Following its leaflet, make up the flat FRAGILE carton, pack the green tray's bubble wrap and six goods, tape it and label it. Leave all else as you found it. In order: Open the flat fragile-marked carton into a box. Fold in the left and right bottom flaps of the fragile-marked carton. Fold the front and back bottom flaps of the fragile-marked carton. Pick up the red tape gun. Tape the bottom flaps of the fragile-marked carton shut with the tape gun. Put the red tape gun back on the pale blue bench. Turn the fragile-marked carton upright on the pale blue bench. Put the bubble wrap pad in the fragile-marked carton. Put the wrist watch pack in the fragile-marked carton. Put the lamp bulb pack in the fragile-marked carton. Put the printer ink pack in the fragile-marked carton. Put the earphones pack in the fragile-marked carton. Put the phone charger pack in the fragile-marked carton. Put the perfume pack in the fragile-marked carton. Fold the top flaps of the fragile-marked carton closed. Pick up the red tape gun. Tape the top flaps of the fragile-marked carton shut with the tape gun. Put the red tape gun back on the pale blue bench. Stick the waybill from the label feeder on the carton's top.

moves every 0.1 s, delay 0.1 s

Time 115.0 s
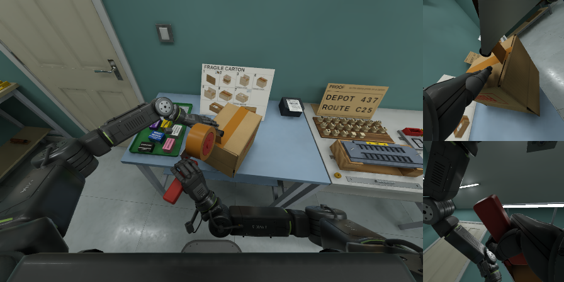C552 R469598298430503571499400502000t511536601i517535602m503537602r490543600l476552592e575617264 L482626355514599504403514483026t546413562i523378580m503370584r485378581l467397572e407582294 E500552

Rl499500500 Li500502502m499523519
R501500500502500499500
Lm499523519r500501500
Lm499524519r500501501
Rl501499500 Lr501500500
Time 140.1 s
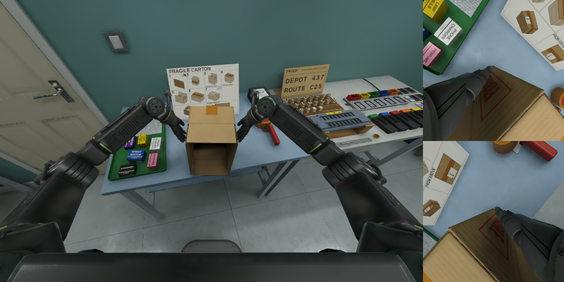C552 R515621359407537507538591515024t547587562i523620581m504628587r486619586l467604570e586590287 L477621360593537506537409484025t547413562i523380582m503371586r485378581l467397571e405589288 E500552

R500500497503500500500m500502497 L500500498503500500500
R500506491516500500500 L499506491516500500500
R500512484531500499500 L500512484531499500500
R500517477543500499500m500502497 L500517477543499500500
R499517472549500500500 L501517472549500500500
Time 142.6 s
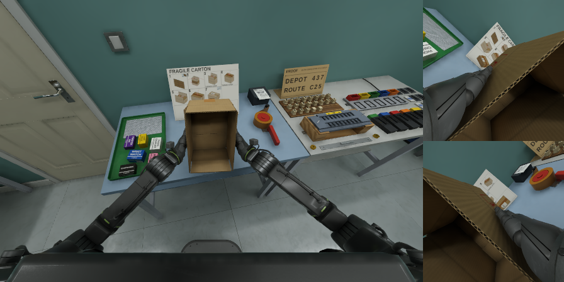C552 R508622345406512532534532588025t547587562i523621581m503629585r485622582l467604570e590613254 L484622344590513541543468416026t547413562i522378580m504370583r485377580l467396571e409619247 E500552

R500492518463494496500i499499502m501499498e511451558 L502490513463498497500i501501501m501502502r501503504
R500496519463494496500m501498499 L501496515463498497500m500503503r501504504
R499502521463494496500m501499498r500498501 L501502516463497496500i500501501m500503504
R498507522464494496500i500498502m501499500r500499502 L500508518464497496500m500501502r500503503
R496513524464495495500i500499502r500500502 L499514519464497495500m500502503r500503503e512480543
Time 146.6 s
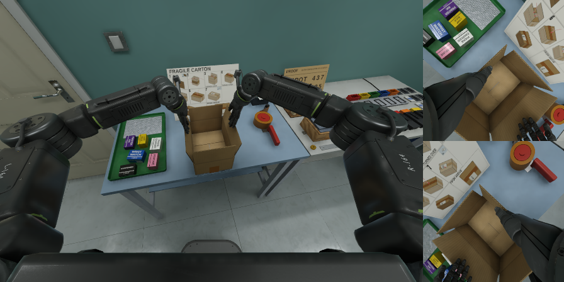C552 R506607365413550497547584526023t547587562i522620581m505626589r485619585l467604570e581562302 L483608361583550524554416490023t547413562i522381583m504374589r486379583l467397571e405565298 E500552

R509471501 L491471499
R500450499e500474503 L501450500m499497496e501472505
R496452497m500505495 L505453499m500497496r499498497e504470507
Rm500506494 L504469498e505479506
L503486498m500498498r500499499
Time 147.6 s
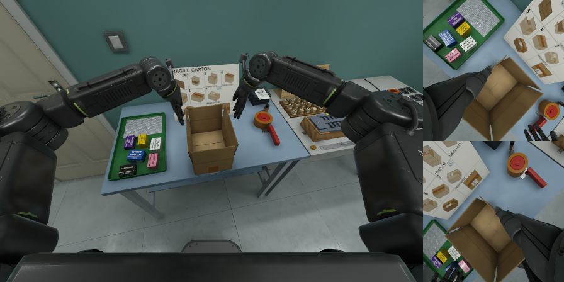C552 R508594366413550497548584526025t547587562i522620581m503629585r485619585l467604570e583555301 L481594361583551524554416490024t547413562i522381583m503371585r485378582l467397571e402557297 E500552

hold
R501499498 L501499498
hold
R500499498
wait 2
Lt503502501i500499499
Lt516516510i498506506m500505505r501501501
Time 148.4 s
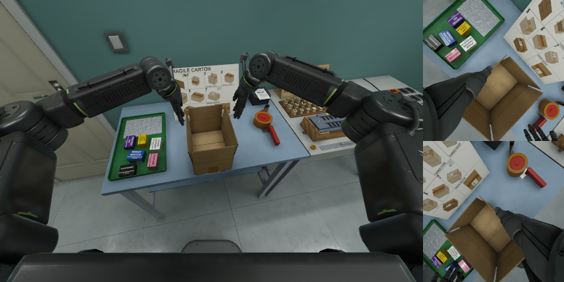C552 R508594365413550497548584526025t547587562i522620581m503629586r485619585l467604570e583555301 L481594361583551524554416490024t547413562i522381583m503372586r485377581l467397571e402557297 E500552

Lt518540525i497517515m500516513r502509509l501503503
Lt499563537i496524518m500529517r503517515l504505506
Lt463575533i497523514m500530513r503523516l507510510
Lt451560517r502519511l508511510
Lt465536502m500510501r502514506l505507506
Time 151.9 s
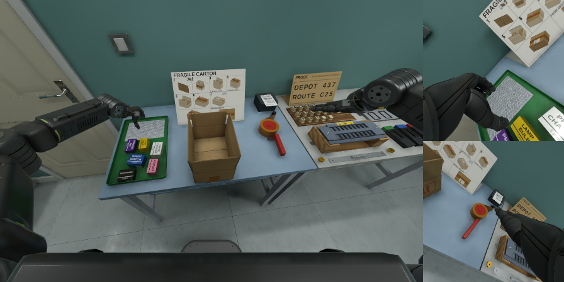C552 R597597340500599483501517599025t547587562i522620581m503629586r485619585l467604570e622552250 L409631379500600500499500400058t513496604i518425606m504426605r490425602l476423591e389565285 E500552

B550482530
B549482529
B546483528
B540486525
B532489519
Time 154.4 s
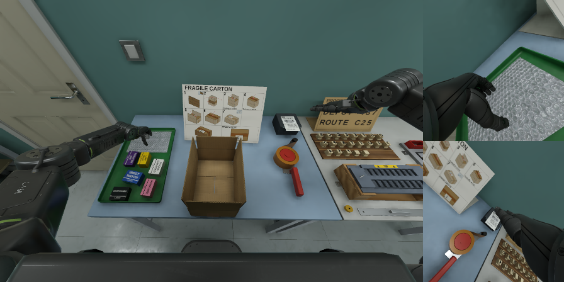C552 R597597339500599483501517599025t547587562i522620581m503629586r485619585l467604570e623552253 L408662377500600500499500400058t513496604i518425606m504426605r490425602l476423591e400581289 E500552

hold
hold
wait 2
L500499499
L500500499
hold
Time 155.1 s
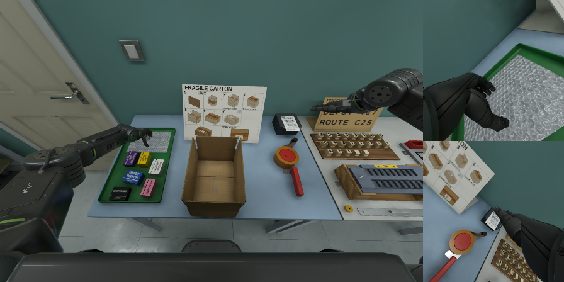C552 R597597339500598483501517598025t547587562i522620581m503629586r485619585l467604570e623552253 L408665377500600500499500400058t513496604i518425606m504426605r490425602l476423591e402583289 E500552

Lt500497500i500502500m500503500r500503500l500504501
L500500498t500495500i500504500m500505500r500505500l500506501
Lt500495500m500505500r500505500l500505500
Lt500495500i500504500m500505500r500505500l500504500
L500501498t500495500i500504500m500505500r500505500l500504500
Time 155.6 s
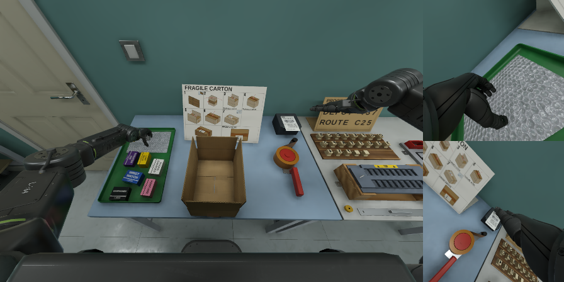C552 R597597339500598483501517598025t547587562i522620581m503629586r485619585l467604570e623552253 L408665377500600500499500400050t513492604i518429606m504430605r490430602l477430592e402583289 E500552

Li500505500m500505500r500505500l500504500
L500500498t500496500i500505500m500505500r500505500l500504500
Lt500496500i500505500m500505500r500505500l500504500
Lt500496500i500505500m500504500r500505500l500504500
Lt500496500i500505500m500504500r500505500l500504500
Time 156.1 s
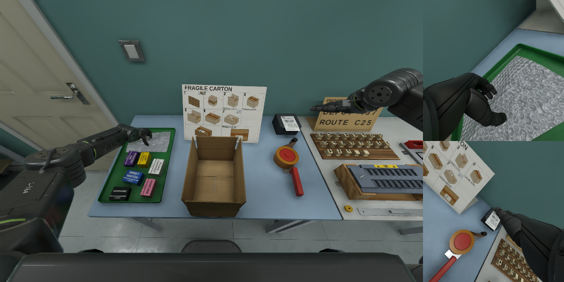C552 R597597339500599483501517598025t547587562i522620581m503629586r485619585l467604570e623552253 L408665377500600500499500400039t513487604i518434606m504437605r490437602l476435592e402583289 E500552

L500501499t500496500i500505500m500504500r500505500l500505500
Lt500495500i500506500m500504500r500505500l501505500
L500500498t500495500i500506500m500504500r500505500l501505500
L500500498t500495500i500506500m500504500r500505500l500505500
Lt500495500i500506500m500504501r500505500l500505500
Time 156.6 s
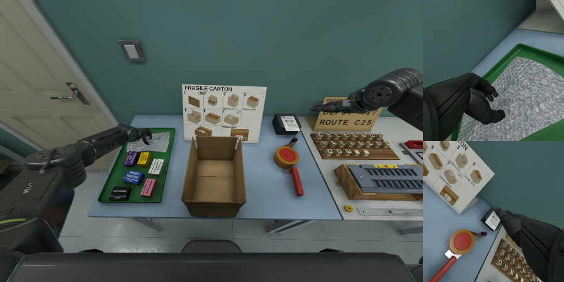C552 R597597339500599483501517598025t547587562i522620581m503629586r485619585l467604570e623552253 L408665377500600500499500400026t513481605i518443606m504444605r490445602l477444592e402584290 E500552

Lt500495500i500506500m500504501r500505500l500506500
Lt500495500i500506500m500505500r500505500l500506500
Lt500495500i500507500m500506500r500505500l500506500
Lt500494500i500507500m500505500r500505500l500506500
Lt500494500i500507500m500505500r500505500l500506500
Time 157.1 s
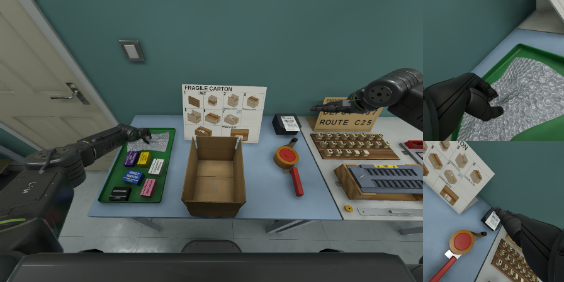C552 R597597339500598483501517598025t547587562i522620581m503629586r485619585l467604570e623552253 L408665377500600500499500400010t513475605i518452606m504452606r490453602l477453592e402583289 E500552

Lt500494500i500507499m500505500r500505500l500506500
Lt500493500i500507498m500506500r500506500
Lt500491499i500507498m500506500l501503499
Lt500494499i500504499
Lt502476491i498514495m500507496
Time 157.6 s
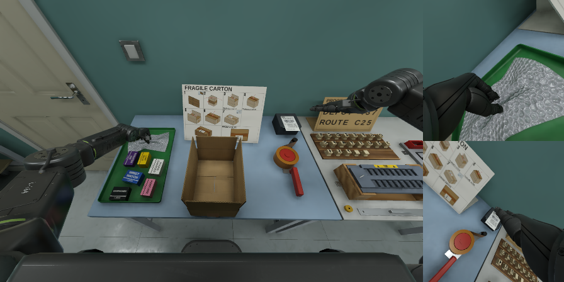C552 R597597339500599483501517598025t547587562i522620581m503629586r485619585l467604570e623552253 L408665377500600500499500400004t512473606i518456606m504457607r490460603l477460592e402583290 E500552

L500501498t505460479i496522489m501511493
Lt508451466i495529483m501515490
Lt508452467m502514491
hold
hold
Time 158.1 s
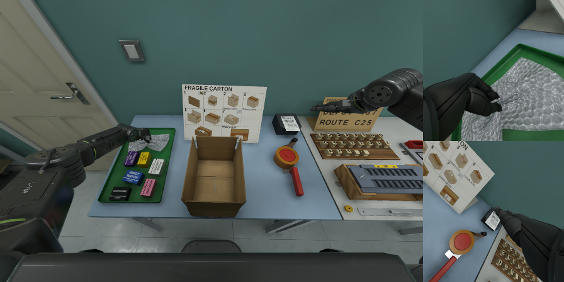C552 R597597339500598483501517598025t547587562i522620581m503629586r485619585l467604570e623552253 L408665377500600500499500400000t512469605i519456606m503458606r490461603l477460591e402583289 E500552

hold
hold
hold
hold
hold
Lt508454468
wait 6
L500489499
L499476499501500500500
L499456499
L500440497501501500500
L505428494501503500500
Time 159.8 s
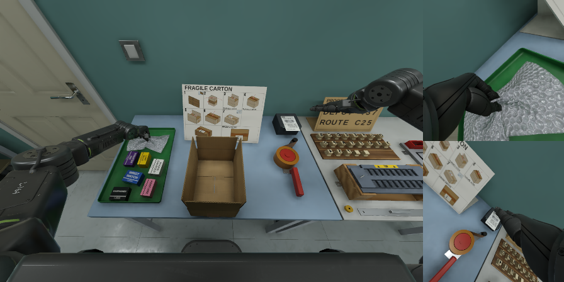C552 R597597339500598483501517598025t547587562i522620581m503629586r485619585l467604570e623551252 L408659377500600500499500400000t512469605i519456606m504458606r490461603l477460591e398580288 E500552

L512425489501507501500e470462485
L525429480502514501500e471465481
L536437471503521502500e474470480
L547443463504527503500e477474479
L553447458504531503500
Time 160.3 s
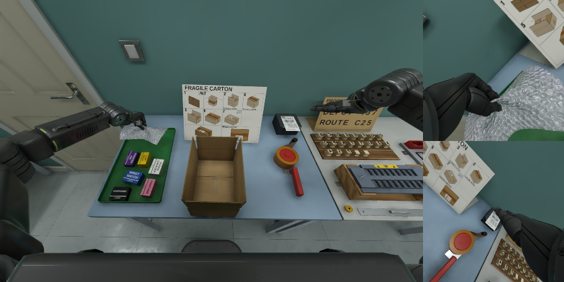C552 R597597339500598483501517598025t547587562i522620581m503629586r485619585l467604570e623552253 L414632372498600503487503401000t512469605i519456606m504458606r490461603l477460591e385566281 E500552

L556449455504533503500
L557451454504533503500
L558451454505534504500
L559453454504534504500
L560456454503534505500
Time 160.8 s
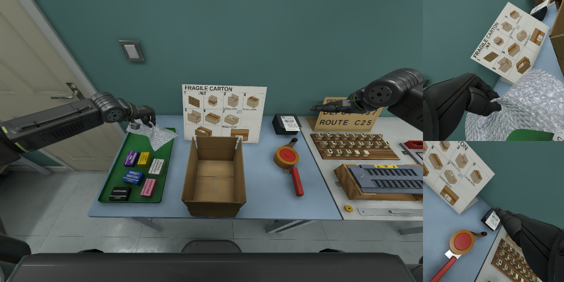C552 R597597339500598483501517598025t547587562i522620581m503629586r485619585l467604570e623552253 L434614358496599510451507413000t512468605i519456606m504457606r490461603l477460591e379558274 E500552

L561461454501535506500
L564468454498535507500e514484523
L566475454496535510500
L569484454493535513500
L571491453491535515500
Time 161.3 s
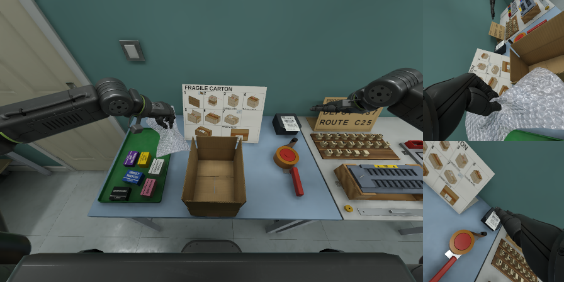C552 R597597339500598483501517598025t547587562i522620581m503629586r485619585l467604570e623552253 L460597339493599515414502449000t512468605i519456606m504457606r490461603l477460591e382552279 E500552

L573497452489535517500
L574501452488535519500e571484555
L575503452487535520500e583480552
L571504454488533519500e591472543
L551503465491524514500e570475527
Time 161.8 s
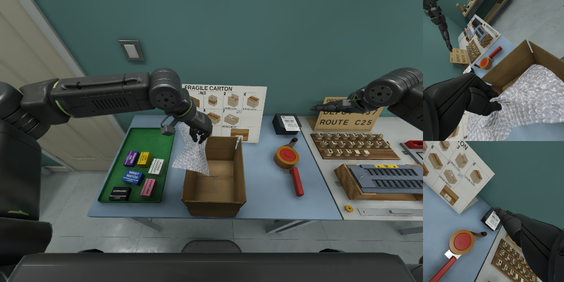C552 R597597339500598483501517598025t547587562i522620581m503629586r485619585l467604570e623551253 L489596320475596508403475495000t512468605i519456606m504458606r490461603l477460591e405546299 E500552

hold
L509500490
hold
hold
hold
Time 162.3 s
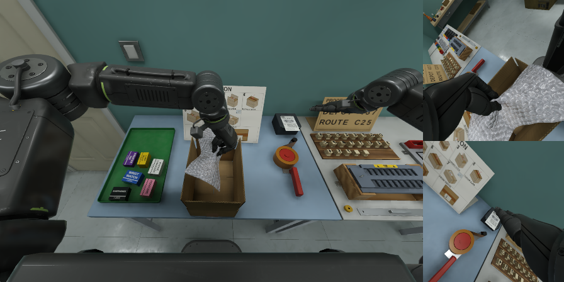C552 R596597339500598483501517598025t547587562i522620581m503629586r485619585l467604570e622552253 L500597312464593507408464517000t512468605i519456606m504458606r490461603l477460591e421540306 E500552

hold
Li495528483
L499500499
R498499499 L498500500
Lt508456469
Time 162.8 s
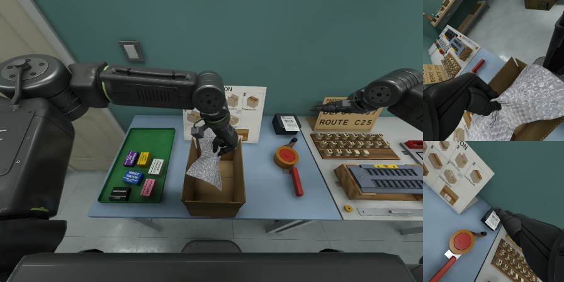C552 R597597339500598483501517598025t547587562i522620581m503629586r485619585l467604570e622552253 L501597312465593507408464517000t512467605i519456606m504457606r490461603l477460591e422540306 E500552

hold
hold
hold
hold
hold
L498522499
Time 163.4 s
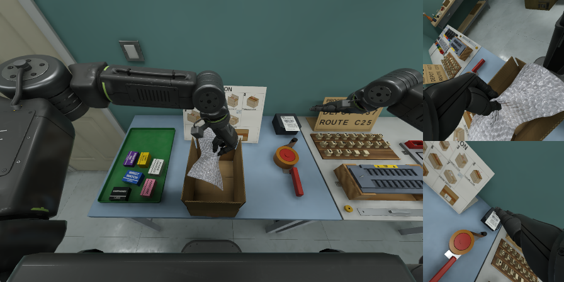C552 R597597339500598483501517598025t547587562i522620581m503629586r485619585l467604570e622552253 L501597312465593507408464517000t512467605i519456606m504457606r490461603l477460591e422540306 E500552

L497545500
L497561500e504531504
L498564500
L499563499
L499561499
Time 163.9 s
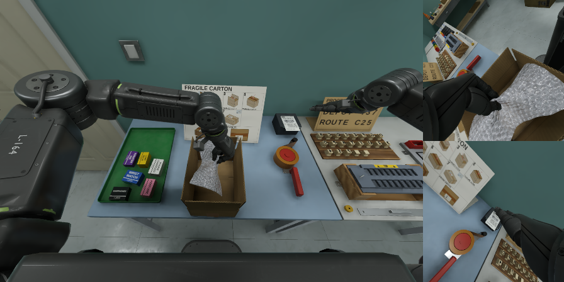C552 R597597339500598483501517598025t547587562i522620581m503629586r485619585l467604570e622552253 L501612312465593507408464517000t512467605i519456606m504457606r490461603l477460591e423548307 E500552

L499560498
L499560498e508534499
L498560498e509533498
L498559499e511533497
L499555499e510531496
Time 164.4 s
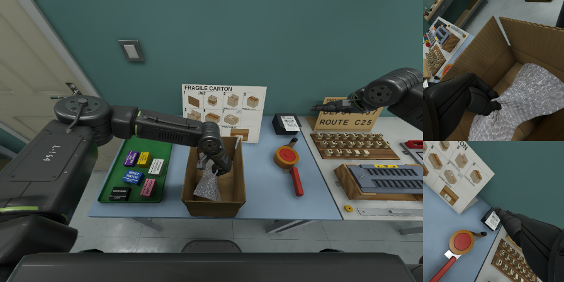C552 R597597339500599483501517599025t547587562i522620581m503629586r485619585l467604570e622552253 L501637313465593507408464517000t512467605i519456606m504457606r490461603l477460591e426562307 E500552

L499549499
L499542498
L499534498t507457470i495528484
L499523498t505468481i497518491m500506495r499494501l498494502
L499512499t501496496i499496499m499489499r499482501l497483502
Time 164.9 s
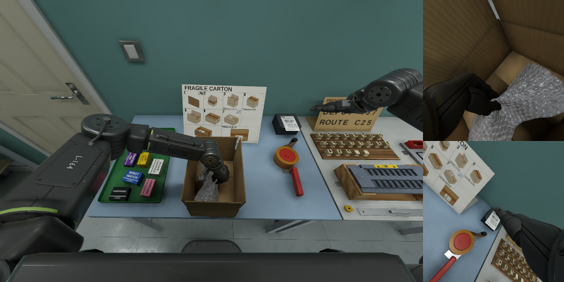C552 R596597339500598483501517598025t547587562i522620581m503629586r485619585l467604570e622552253 L501655312465593507408464518000t512467605i519456606m504457606r490461603l477460591e430573305 E500552

Lt500517499i500481499m500478500r499473501l499478501
Lt501522500i499479499m501482499r500483499l502480499
Lt501522501i499483499m501487500r501492498
Lt500509501i499494500m500495500r501496499l502494499
Lm500499500
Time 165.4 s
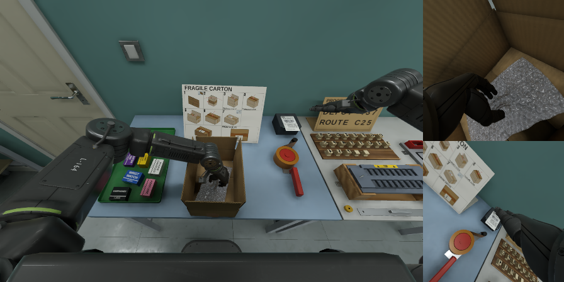C552 R596597339500598483501517598025t547587562i522620581m503629586r485619585l467604570e622552253 L501660313465593507408464517038t513485604i518434605m504436605r489437603l476435593e431575305 E500552

L499497499t500499500i500501500r500498500
L499484499i500501500
L499468499
L499447499e491467507
L499431499
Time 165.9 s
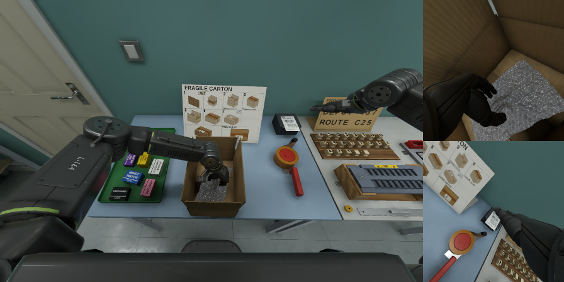C552 R596597339500598483501517598025t547587562i522620581m503629586r485619585l467604570e622552253 L500658312465593507408464517041t513487604i518434605m504434605r489434602l477433592e429573305 E500552

L499419499
L499413498
Re500501502 L498411498e488450501
L494413498499499500500t500503500i500497500m500497500r500497500l500497500e486451497
Re500500502 L480428499501492501500t500508500i500492500m500491500r500491500l500494500
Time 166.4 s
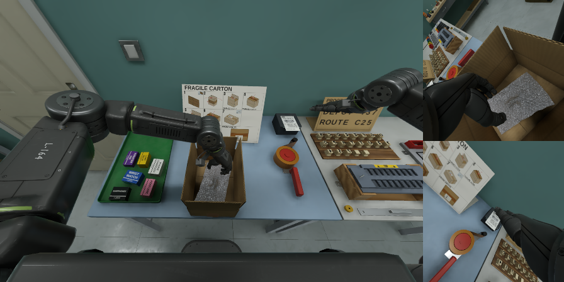C552 R597597339500598483501517598025t547587562i522620581m503629586r485619585l467604570e622552253 L501625313465593508408464517040t513487604i518434606m504434605r489434602l477433592e424555307 E500552

L462446501502484501500t500513500i500487500m500486500r500486500l500490498
L441468503504474500500t500512500i500488500m500488500r500488500l500492498
L424486505505467500500t500508500l500493497
L414497505506463500500
L411503505506461500500l500498499
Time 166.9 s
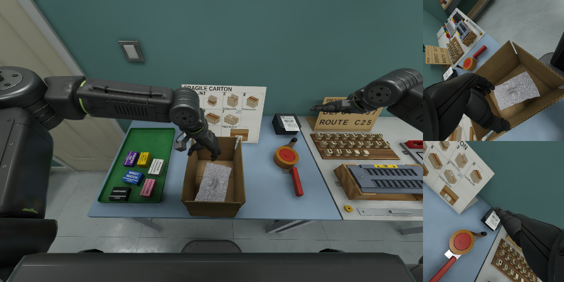C552 R596597339500598483501517598025t547587562i522620581m503629586r485619585l467604570e622552253 L485606314464593503407464494069t513501604i518419606m504420605r489419602l477420590e407542300 E500552

L412509505507461501500l499497499
L414515505507462501500
L418523505506463501500e452515441
L421532504506465501500e461516444
L425543504505467501500
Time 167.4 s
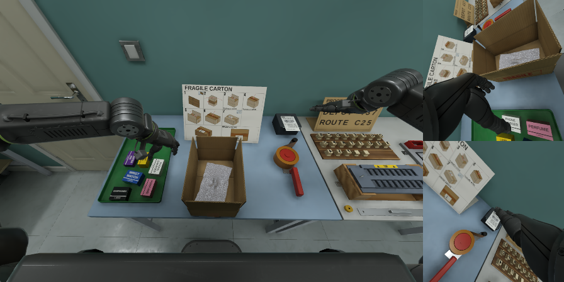C552 R597597339500598483501517598025t547587562i522620581m503629586r485619585l467604570e623552253 L455608316465594494420467449071t513503604i518419606m504419605r489419602l477419589e381546278 E500552

L429551503505469501500
L431559503505470501500
L433563503506471501500
L434565503506472501500
L438563502505474501500
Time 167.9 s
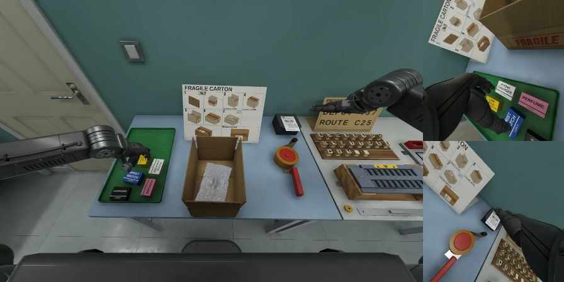C552 R597597340500598483501517598025t547587562i522620581m503629586r485619585l467604570e623552253 L424629319471594485454472416071t513503604i518419606m504419605r489419602l476418589e372554261 E500552

L454546500504481501500
L473527499
hold
hold
hold
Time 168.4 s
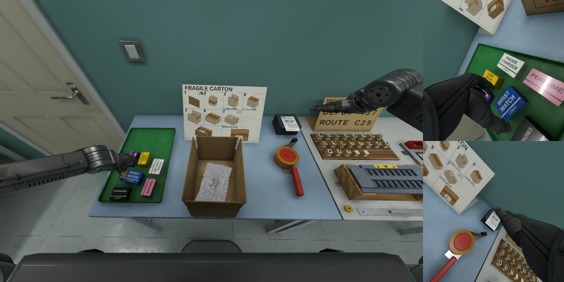C552 R597597339500598483501517598025t547587562i522620581m503629586r485619585l467604570e623552253 L408646319474595483476476406071t513503604i518419606m504419605r489419602l477418589e371559257 E500552

hold
L500514499500499500500
L500527498500498500500
L501534498
L500533498e508511517
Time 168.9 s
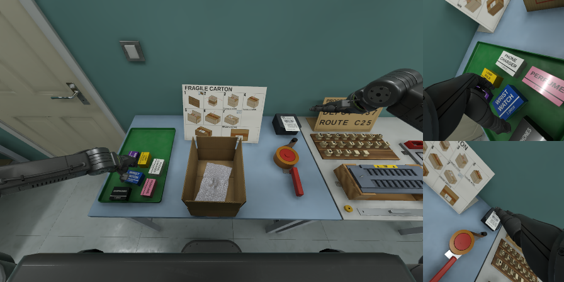C552 R597597340500599483501517598025t547587562i522620581m503629586r485619585l467604570e623552253 L407650320474595482477476406071t513503604i518419606m504419605r489419602l477418589e371560259 E500552

L500530498500499500500
L500526498t500497500i500501500m500503500r500502500l500502501
L500518498t500491500i500507500m500509500r500508500l500507503
Lt500489500i500511500m500511500r500511500l500510503
Lt500495500i500510500m500505500r500504500l500505502
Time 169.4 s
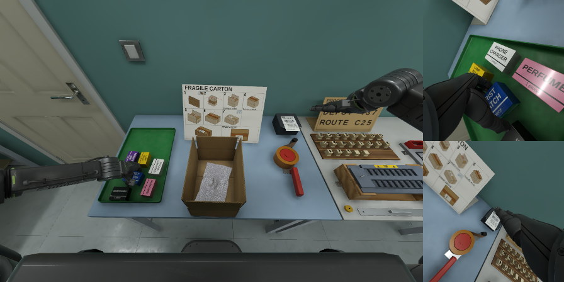C552 R597597339500598483501517598025t547587562i522620581m503629586r485619585l467604570e623552253 L407661319474595482478476405065t513499605i518421606m504423605r489422602l476421590e374564264 E500552

Lt500495500i500503500m500497500r500504500l500504500
Lt501497500i500498500m500501500r500505500l500504500
Lt501492501i500501500m500503500
Lt501488500i500504500m500505500
L499499499t501486500i500505500
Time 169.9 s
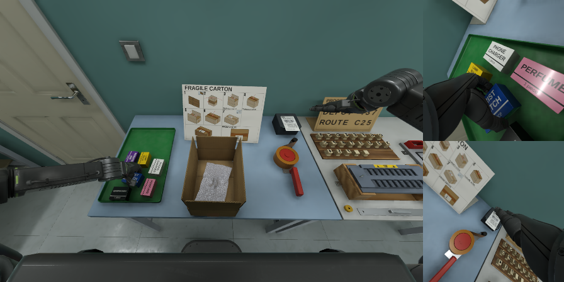C552 R597597340500598483501517598025t547587562i522620581m503629586r485619585l467604570e623552253 L407662319474595481478476405057t512497604i518427606m504428605r489431602l477431592e374564265 E500552

L499486500t501486500m500503500
L500470501t502486499i500505499m500504499l500501500
L504450501i500506499
L512435498500499501500t500488499m500505499
L527433493499497502500t499489499i500507500r501503499
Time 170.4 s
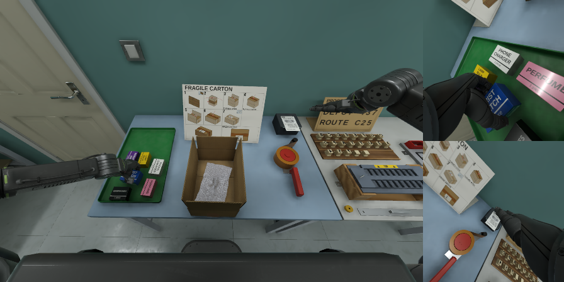C552 R597597339500598483501517598025t547587562i522620581m503629586r485619585l467604570e623552253 L408655319474595482478476405053t513494604i518428605m504429605r489430603l476432592e373561261 E500552

L543436488498495503500e500484506
L555442485497494503500e509487524
L563446484497493504500e516488539
L567448483497493504500t498488500i500506500r500502500e525480553
L569449482497493504500e538461564
